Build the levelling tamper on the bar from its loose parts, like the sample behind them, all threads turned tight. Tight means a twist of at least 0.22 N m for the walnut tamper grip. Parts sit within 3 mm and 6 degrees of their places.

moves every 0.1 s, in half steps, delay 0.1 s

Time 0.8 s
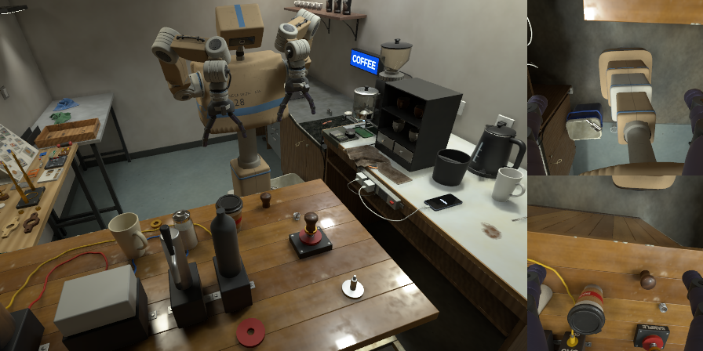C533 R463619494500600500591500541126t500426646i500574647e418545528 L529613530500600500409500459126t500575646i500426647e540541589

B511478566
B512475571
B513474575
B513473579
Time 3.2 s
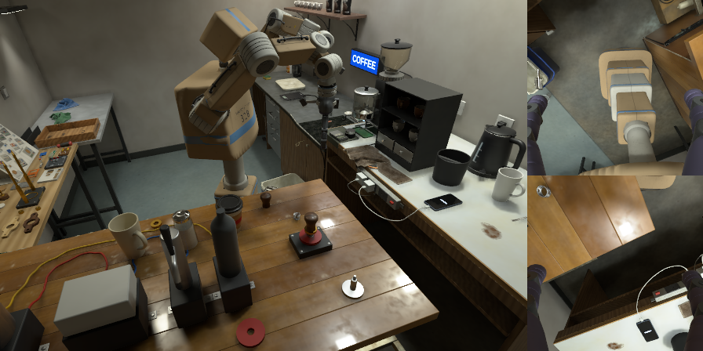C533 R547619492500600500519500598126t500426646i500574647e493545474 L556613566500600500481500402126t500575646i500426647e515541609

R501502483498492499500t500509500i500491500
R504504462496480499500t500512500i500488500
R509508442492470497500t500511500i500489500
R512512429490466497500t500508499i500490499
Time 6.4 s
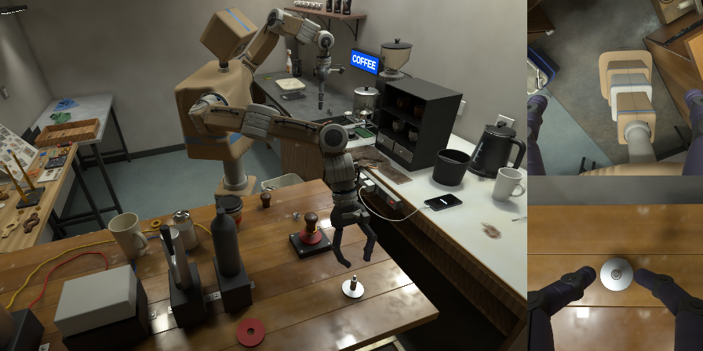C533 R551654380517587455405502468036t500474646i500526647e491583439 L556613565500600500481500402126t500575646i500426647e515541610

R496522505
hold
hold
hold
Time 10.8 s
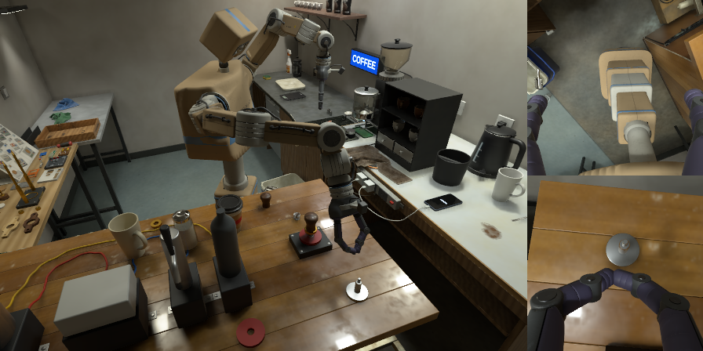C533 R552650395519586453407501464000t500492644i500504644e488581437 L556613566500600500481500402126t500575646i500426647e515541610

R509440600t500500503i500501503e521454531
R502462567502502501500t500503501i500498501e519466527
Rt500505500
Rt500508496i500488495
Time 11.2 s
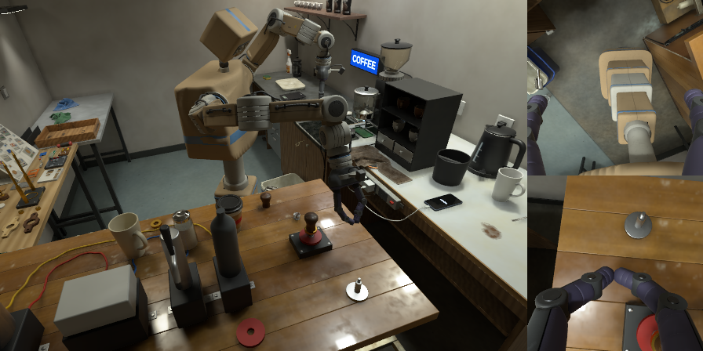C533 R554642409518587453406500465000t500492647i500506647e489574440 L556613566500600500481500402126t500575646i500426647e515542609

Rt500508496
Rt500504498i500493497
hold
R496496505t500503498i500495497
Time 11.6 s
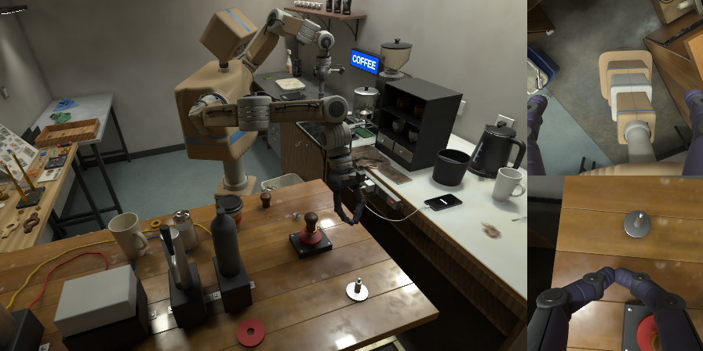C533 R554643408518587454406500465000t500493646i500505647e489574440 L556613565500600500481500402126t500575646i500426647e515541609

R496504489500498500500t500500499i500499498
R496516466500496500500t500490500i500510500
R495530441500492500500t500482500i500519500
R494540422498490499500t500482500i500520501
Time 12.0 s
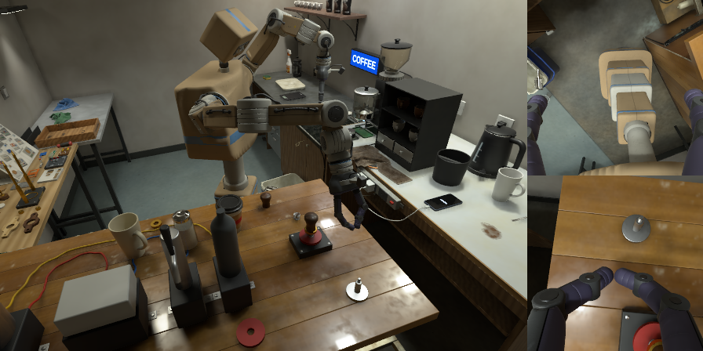C533 R554646401519587455408500462013t500484646i500513646e488577439 L556613566500600500481500402126t500575646i500426647e515541609

R493544414498488499500t500489500i500514500
R493544414498488499500
R491536426498488499500t500499500i500502500
R494526445t500501500
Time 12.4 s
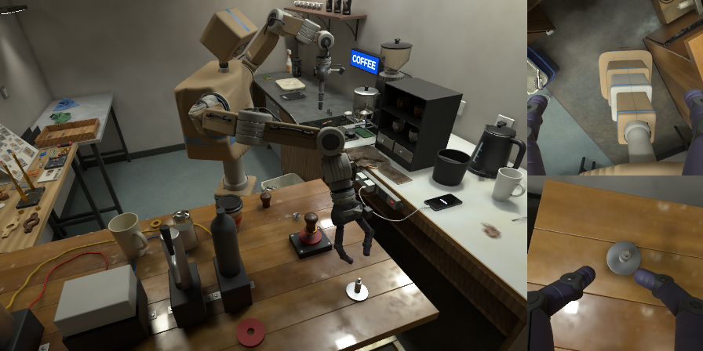C533 R553656383522587456411500455037t500473646i500526647e488584436 L556613565500600500481500402126t500575646i500426647e515541610

R495514471498496499500t500501500
R496502492
R496496502498498499500
hold
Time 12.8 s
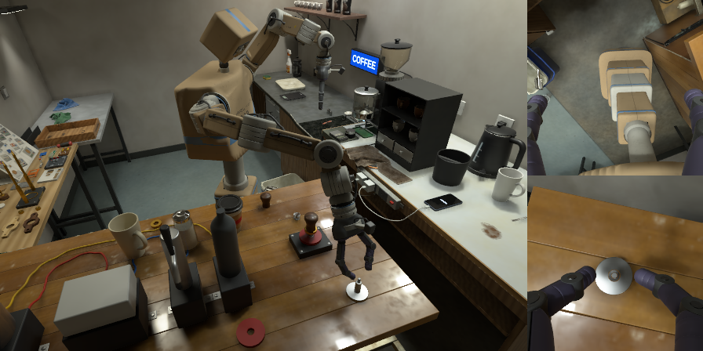C533 R553658378524587456412500453036t500474646i500526647e490587437 L556613566500600500481500402126t500575646i500426647e515541610

hold
hold
R495510506
R495524506
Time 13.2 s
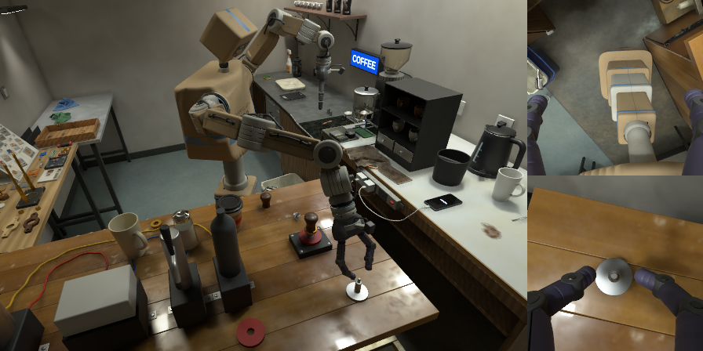C533 R553659378524587456412500452036t500474646i500526647e489587437 L556613566500600500481500402126t500575646i500426647e515541610

R495532504
R495530504
R496530505
R495530506
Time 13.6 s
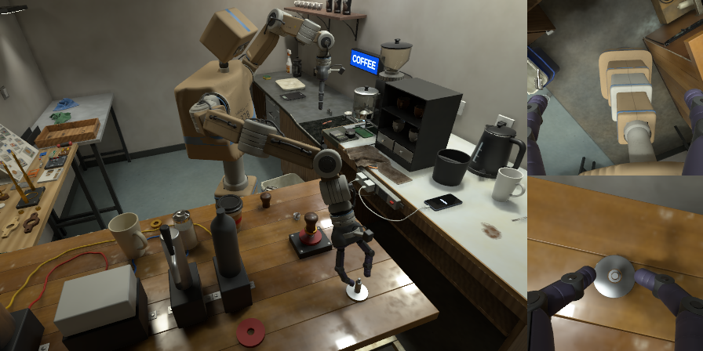C533 R553667378524587456412500453036t500474646i500526647e490591437 L556613565500600500481500402126t500575646i500426647e515541610

R496528505
R495524504
R495514504
R495502506
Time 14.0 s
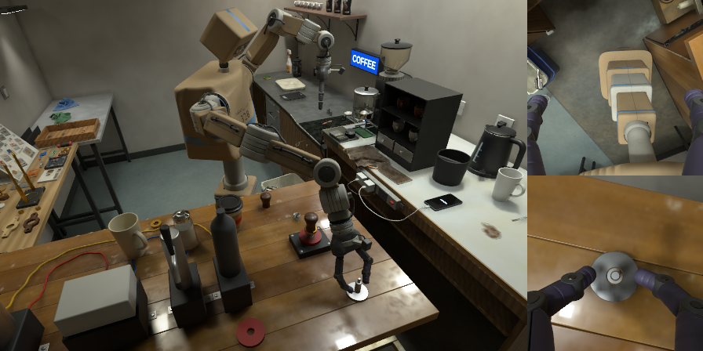C533 R553672378524587456412500453036t500474646i500526647e491595437 L556613566500600500481500402126t500575646i500426647e515541610

hold
hold
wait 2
Rt500505500i500495500
hold
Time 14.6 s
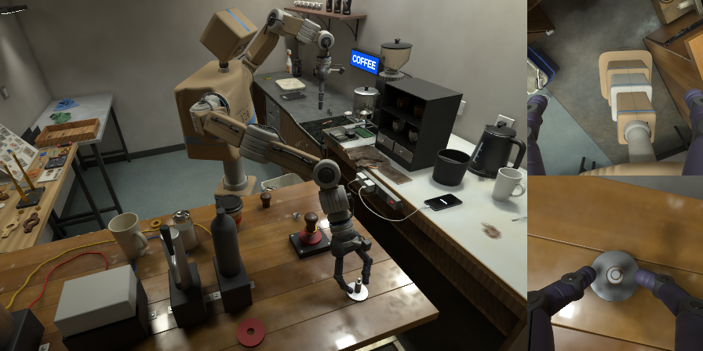C533 R553673378524587456412500452034t500475646i500525647e490595437 L556613566500600500481500402126t500575646i500426647e515541610

Rt500505500i500495500
Rt500505500i500494500
Rt500505500i500495500
Rt500505500i500494500
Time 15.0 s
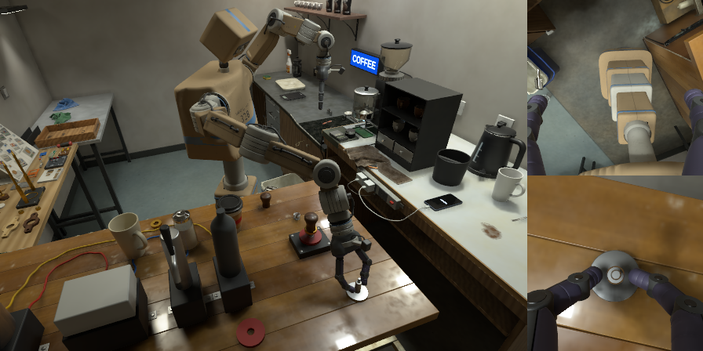C533 R553672378524587456412500452020t500482646i500519647e490595437 L556613566500600500481500402126t500575646i500426647e515541610

Rt500505500i500494500
Rt500505500i500494500
Rt500501500i500494500
Rt500506497i500491496
Rt500517492i500476487
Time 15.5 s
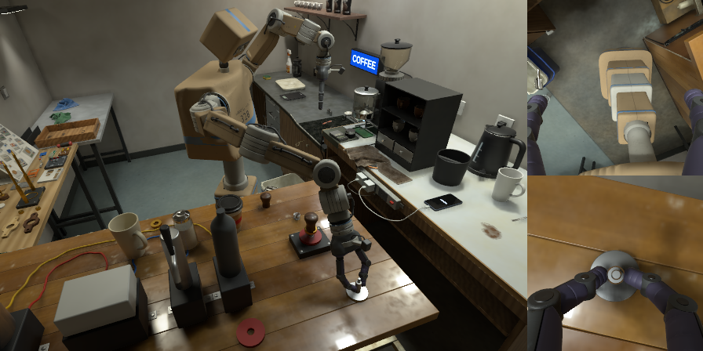C533 R553672379524587456412500452012t500485646i500514648e490595437 L556613566500600500481500402126t500575646i500426647e515541610

Rt500526486i500464477
R496482505t500528484i500462475
R496458505i500462475
R495432516
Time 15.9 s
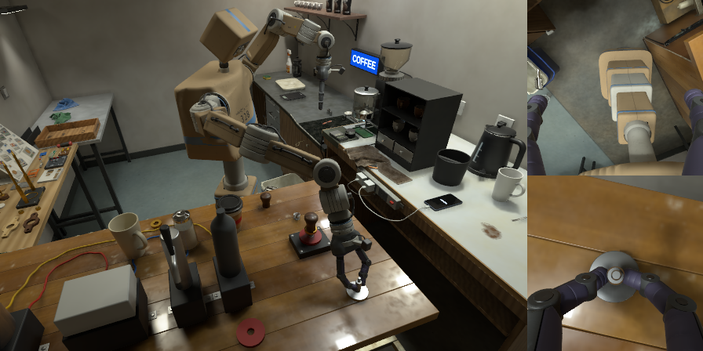C533 R553669378524587456412500452009t500487645i500513646e490593437 L556613565500600500481500402126t500575646i500426647e515541610

R496416538
R501416561500502500500
R505424582
R506436590
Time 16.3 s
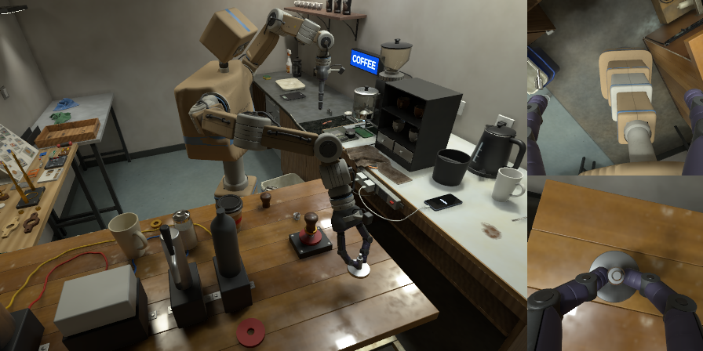C533 R554653389524586456412500453009t500487645i500513646e486582435 L556613566500600500481500402126t500575646i500426647e515541610

R508438594
R506442598
R503448601500502500500
R500454606e523456535
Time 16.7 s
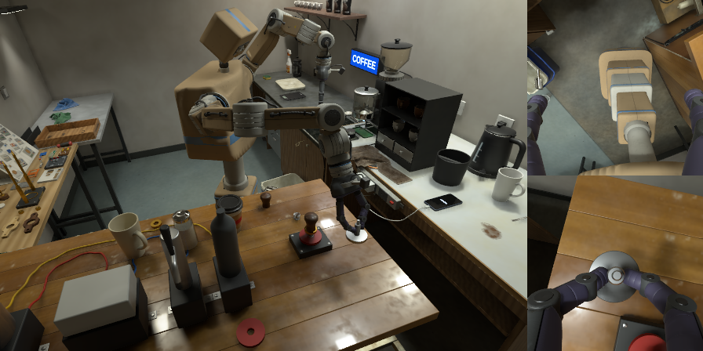C533 R556642408524586455412501453009t500487645i500513646e487575438 L556613565500600500481500402126t500575646i500426647e515541610

R493464608502502501500e522444544
R486474610e521442549
R482484609e520446553
R478492611502502501500e521448559
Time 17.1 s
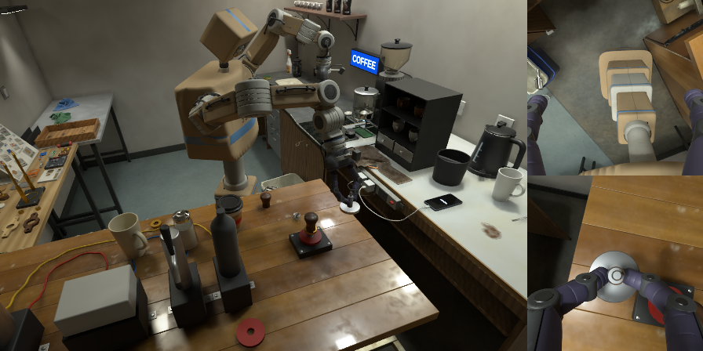C533 R555637430524586455411501454009t500487645i500513646e489563447 L556613566500600500481500402126t500575646i500426647e515541609

R473498611e521452564
R470504608e524464561
R469514607502502501500e527474563
R465530602e532488560
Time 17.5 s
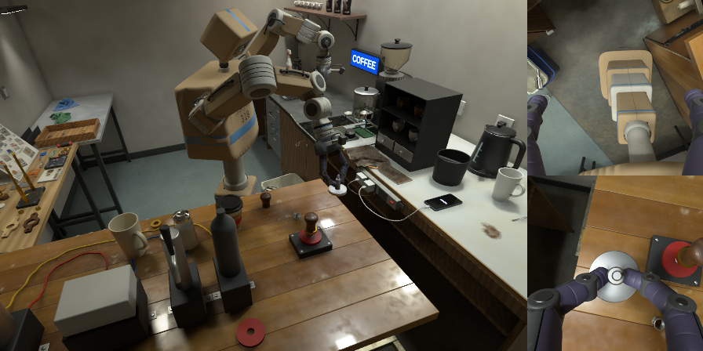C533 R550638453524586455411501455009t500487645i500513646e493554459 L556613566500600500481500402126t500575646i500426647e515541609

R461542594500502503500
R458554584
R456564577502502501500
R457568573e541522562
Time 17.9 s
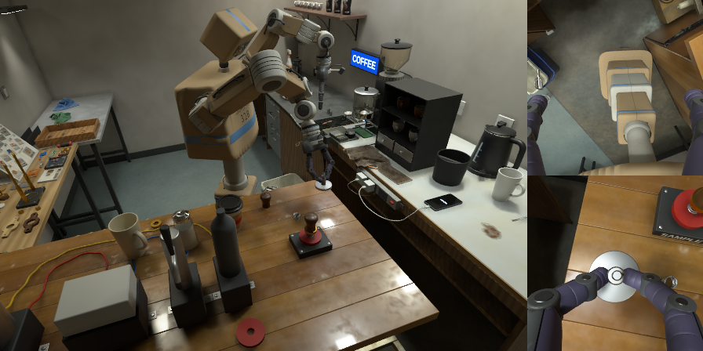C533 R542650470522586454410500456009t500487645i500513646e501557470 L556613566500600500481500402126t500575646i500426647e515542609

R458566568e538524569
R461560558e535532562
R469546547
R480526530
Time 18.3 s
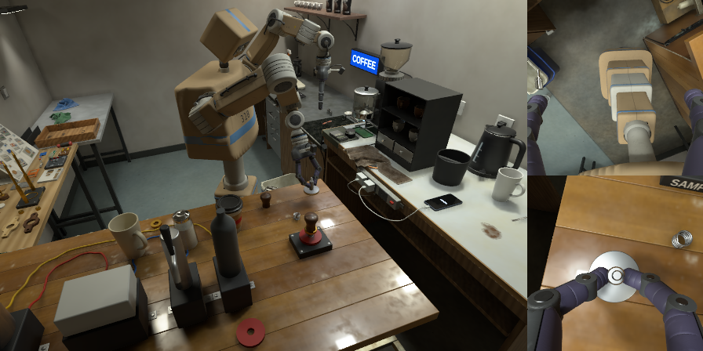C533 R534663482522586455410500456009t500487645i500513646e509562482 L556613566500600500481500402126t500575646i500426647e515542609

R490508513
R495498504500502500500
R497496500
hold
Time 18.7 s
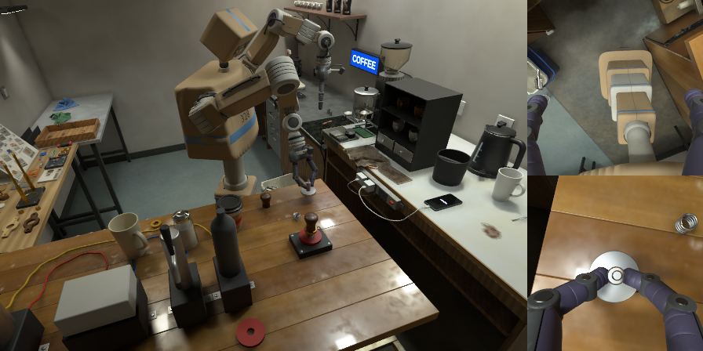C533 R533665484522586455410500457009t500487645i500513646e510563484 L556613566500600500481500402126t500575646i500426647e515542609

R497502500
R497512500
R497520500
R498520499
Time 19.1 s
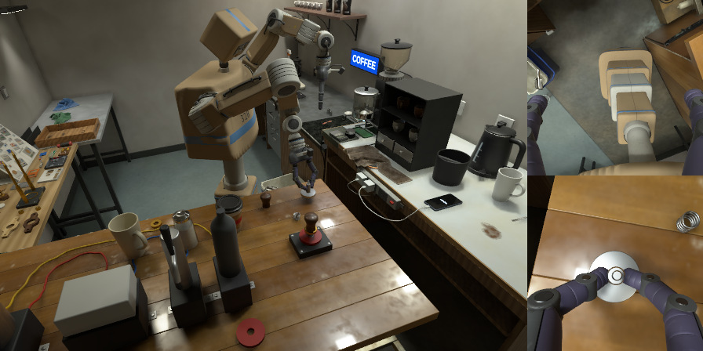C533 R533668484522586455410500457009t500487645i500513646e511566484 L556613566500600500481500402126t500575646i500426647e515542609

R497520498
R498520499
R497514500
hold
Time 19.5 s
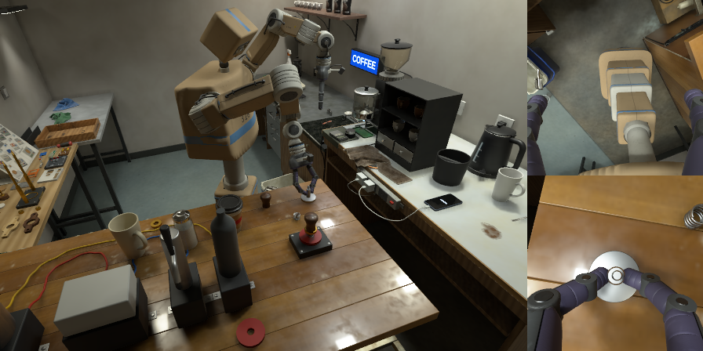C533 R534673483522586455410500457009t500487645i500513646e513570484 L556613566500600500481500402126t500575646i500426647e515542609

R496498502
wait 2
Rt500514494i500478490
Rt500501500i500499500
R499494502t500498500i500502500
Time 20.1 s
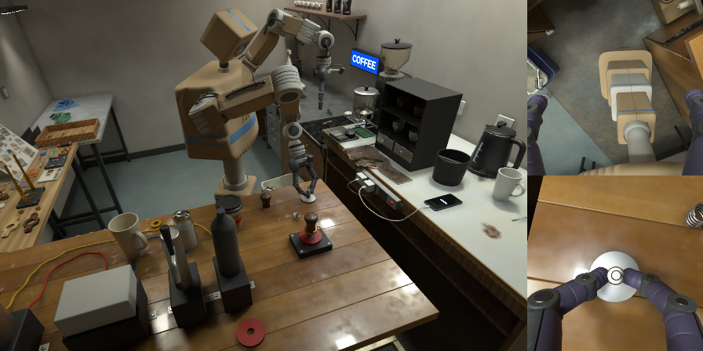C533 R533673483522586454410500457011t500486646i500513647e513570484 L556613566500600500481500402126t500575646i500426647e515542609

R497490500t500496500i500504500
R497470500t500490499i500510499
R498444499t500475499i500523499
R504416491500502500500t500468500i500531500
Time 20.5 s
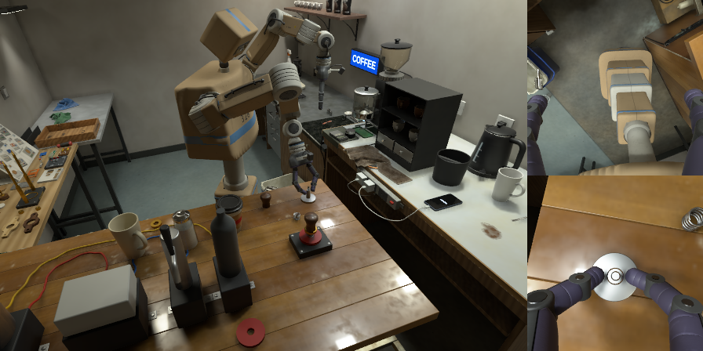C533 R534667483522586455410500457033t500474645i500524646e510565483 L556613566500600500481500402126t500575646i500426647e515542609

R511404479500504500500i500526500
R523406457500508500500
R531420436502512501500e457458454
R535428418502514501500
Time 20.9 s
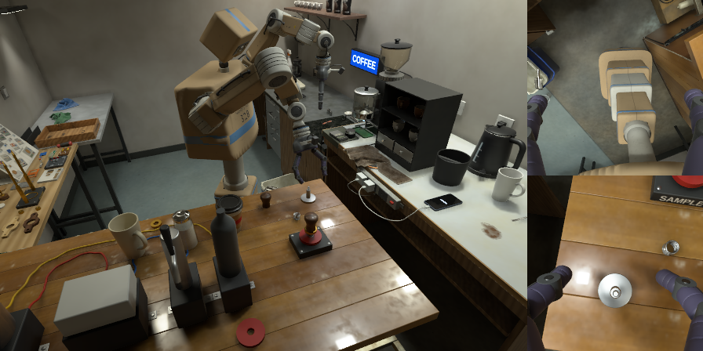C533 R538648474519587454408500462082t500450646i500549646e501553474 L556613566500600500481500402126t500575646i500426647e515542609

R529438409501512498500
R517454399501510498500
R505472395503508500500
R498484390503506500500
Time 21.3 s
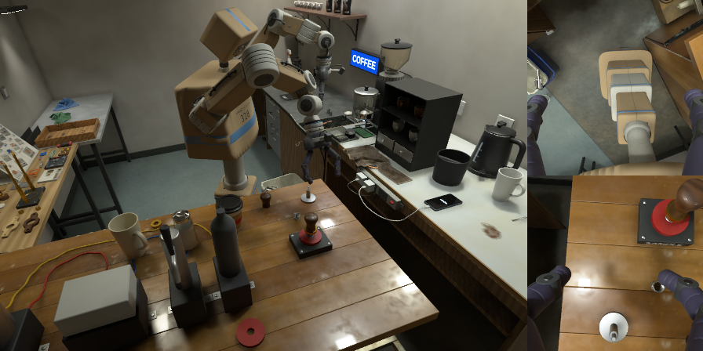C533 R543639453515588455405501469083t500450646i500549646e492551461 L556613566500600500481500402126t500575646i500426647e515541609

R493494391501506498500
R491496390501504498500
R491496390503504500500
R490496391503504500500e475534451
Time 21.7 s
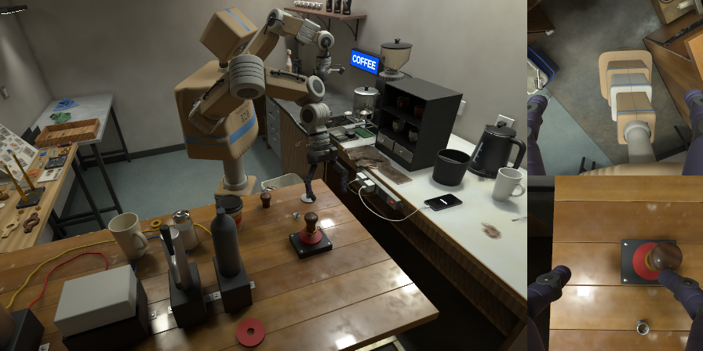C533 R541638429514589457404502473083t500450646i500549646e483555448 L556613565500600500481500402126t500575646i500426647e515541609

R491496390503504500500e479542451
R491496390501504498500e489546459
R491496390501504498500e497544468
R490498391502506501500e506544479
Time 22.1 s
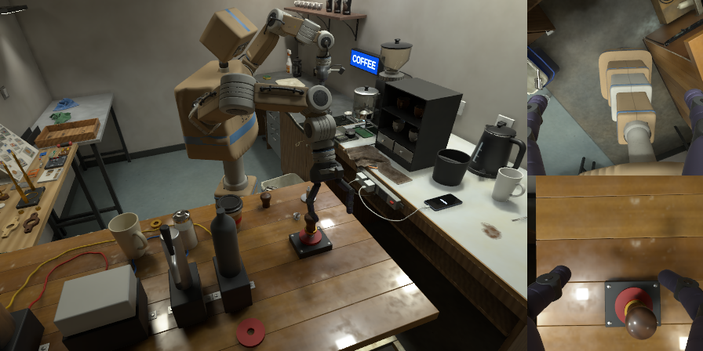C533 R540638404513591460403503476083t500450646i500549646e479563438 L556613565500600500481500402126t500575646i500426647e515542609

R489498393503506500500e519542489
R476506396503508500500e523544493
R463512404501510498500e526548492
R444524415503516500500e514548491
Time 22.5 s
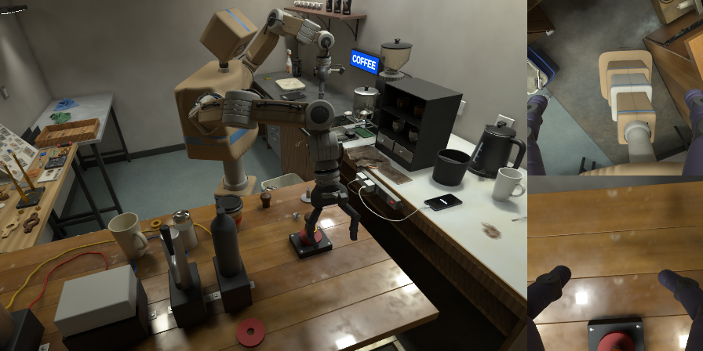C533 R535640381510592462402503482083t500450646i500549646e482572436 L556613566500600500481500402126t500575646i500426647e515542610

R428536433503520500500e501544483
R416542448502522501500
R409546461502524501500
R408548465502524501500
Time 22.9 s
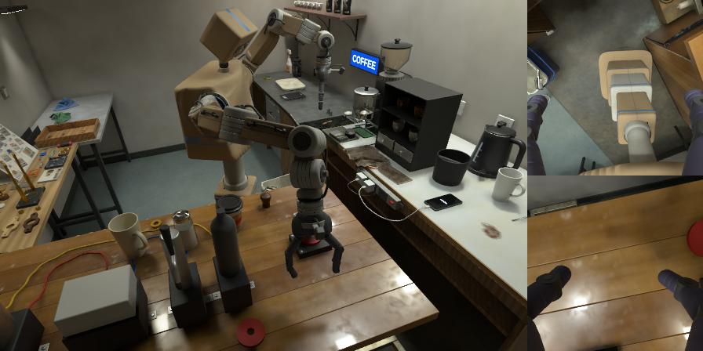C533 R518650368503593464400502498083t500450646i500549646e476580430 L556613565500600500481500402126t500575646i500426647e515541610

R406550466502526501500
R406548466502526501500
R409546468502524501500
R415542470502522501500e486540489
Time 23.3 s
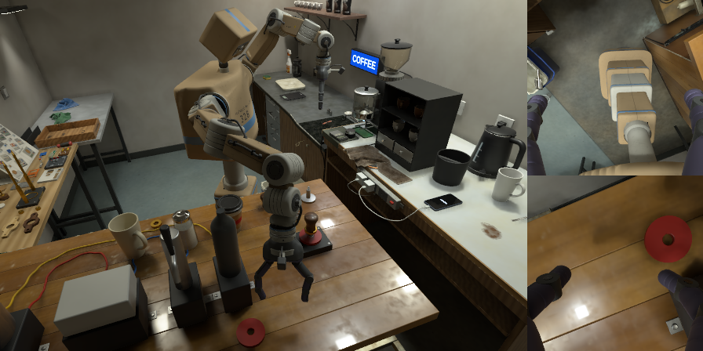C533 R498661360496594466401501516083t500450646i500549646e468586426 L556613565500600500481500402126t500575646i500426647e515541610

R425538476502518501500e499544494
R437530480500516503500e507532498
R450522487499514502500e509526502 Le500504490
R465512493499508502500e512522501
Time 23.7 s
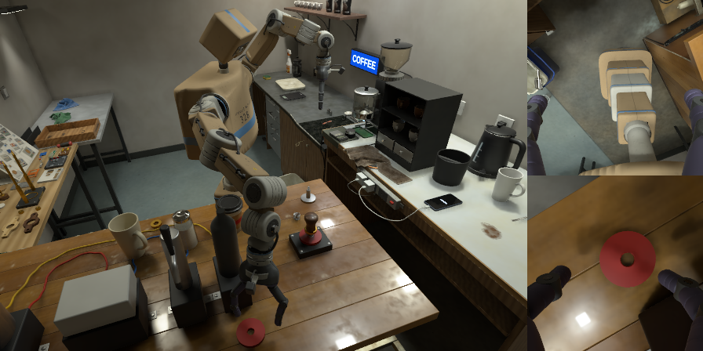C533 R486669354491594467404500528083t500450646i500549646e467593425 L556613565500600500481500402126t500575646i500426647e514542609

R472510497500506500500
R484504501
hold
hold
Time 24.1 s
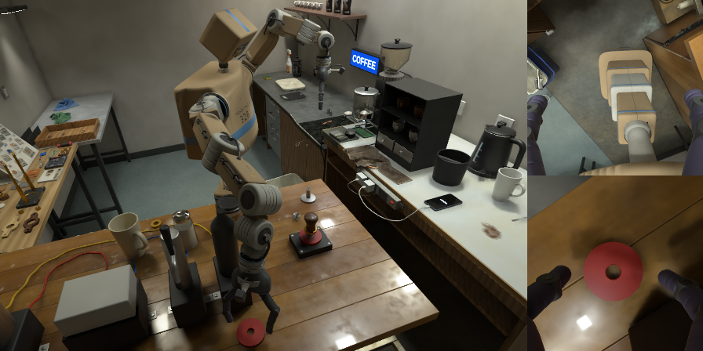C533 R482670353490594468405500531083t500450646i500549646e467595425 L556613566500600500481500402126t500575646i500426647e515542610

hold
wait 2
R496496512
hold
hold
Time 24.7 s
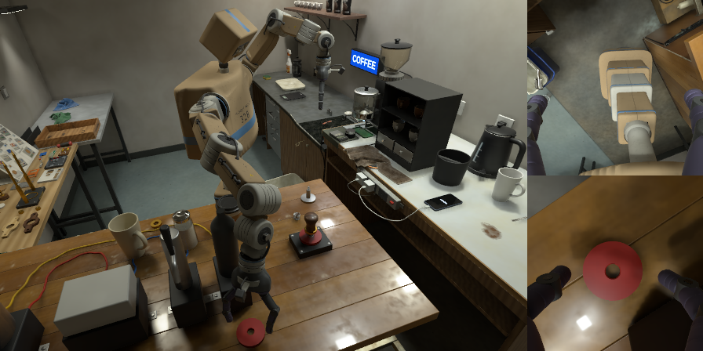C533 R482670353490594467405500531083t500450646i500549646e466594424 L556613565500600500481500402126t500575646i500426647e515542610

hold
hold
R498514506
R499532504
R499536504
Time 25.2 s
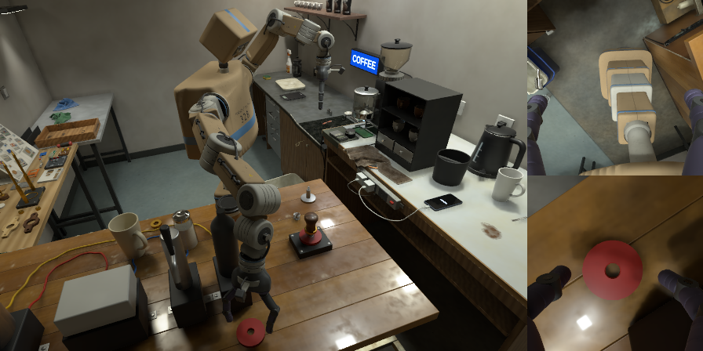C533 R482673353489594468405500531083t500450646i500549646e468597425 L556613566500600500481500402126t500575646i500426647e515542610

R498532506
R497518508
Rt500500501
hold
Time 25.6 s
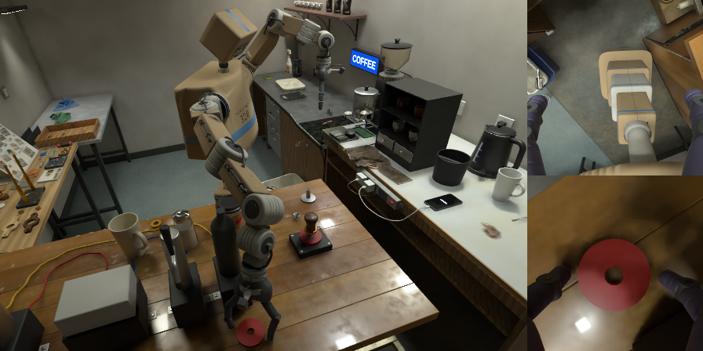C533 R482678353489594467405499531084t500449645i500550646e469600425 L556613566500600500481500402126t500575646i500426647e515542609

Ri500500502
Rt500506500i500493501
hold
Ri500494501
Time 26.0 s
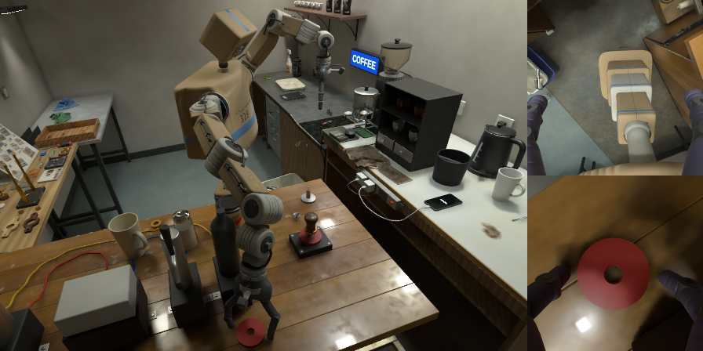C533 R483678353489594467405500531084t500449646i500550646e469600425 L556613566500600500481500402126t500575646i500426647e515542609

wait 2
R496506505
Rt500504501i500493501
Rt500511500i500482500
Rt500518499i500473498
Rt500519498i500471497
Rt500518498i500474496
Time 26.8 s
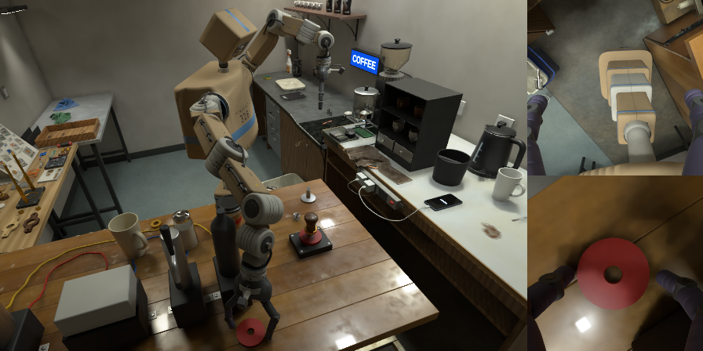C533 R482678353489594467405500531065t500457646i500539646e469600425 L556613566500600500481500402126t500575646i500426647e515542609

R496502505t500520498i500475496
R496496505
R496494505t500519497i500474495
R496492505
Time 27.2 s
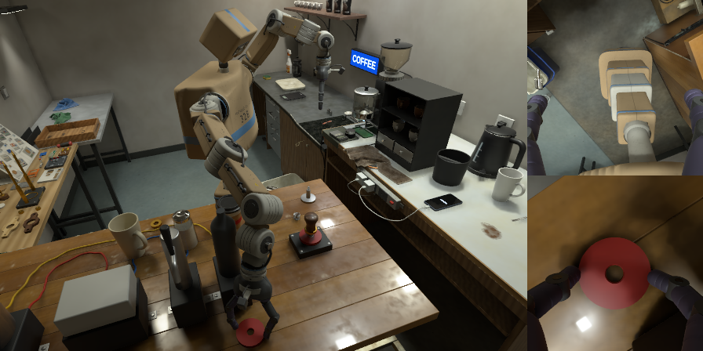C533 R483677353490594467405500531063t500460646i500539646e469599425 L556613565500600500481500402126t500575646i500426647e515542609

hold
R496490509
hold
Rt500508499i500485498
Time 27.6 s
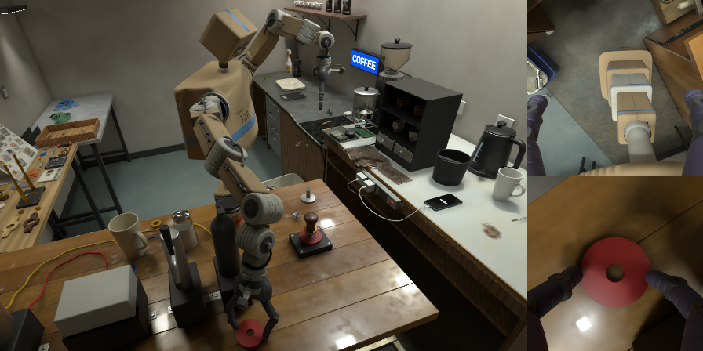C533 R482676353489594467405500531050t500466645i500532645e468598425 L556613566500600500481500402126t500575646i500426647e515542609

R496496505t500510499i500484497
hold
R498494506t500512498i500482496
R497494508
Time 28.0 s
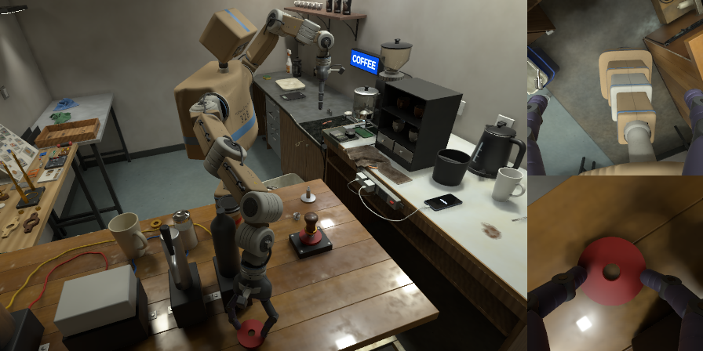C533 R483676353490594467405500531050t500465646i500532646e469598425 L556613565500600500481500402126t500575646i500426647e515542609

R496492509
R496486509
R501466511500498500500
R515446517499494502500
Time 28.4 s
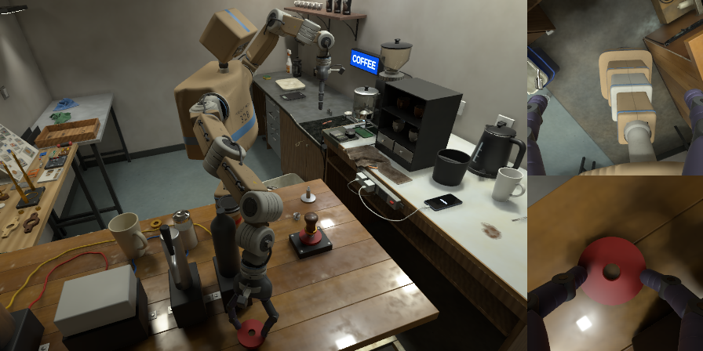C533 R483675353490594468405500530050t500465646i500532646e468596425 L556613565500600500481500402126t500575646i500426647e515542610

R547444531500486500500
R576452543500476500500
R591456549500470500500
R597458551500468500500
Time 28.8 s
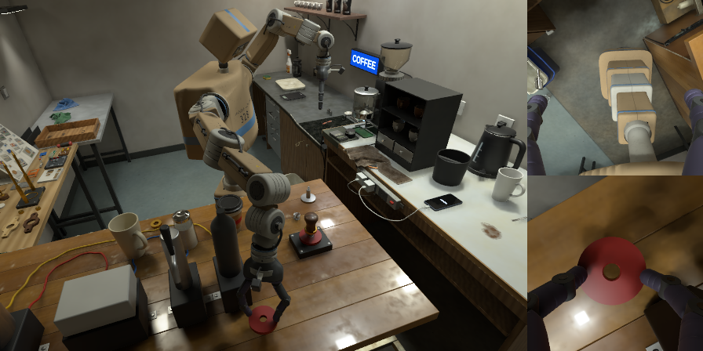C533 R495664358494594466402500518050t500465646i500532646e470589426 L556613566500600500481500402126t500575646i500426647e515542610

R597460551500468500500
R594460552500470500500
R590460556500470500500
R584462564500472500500
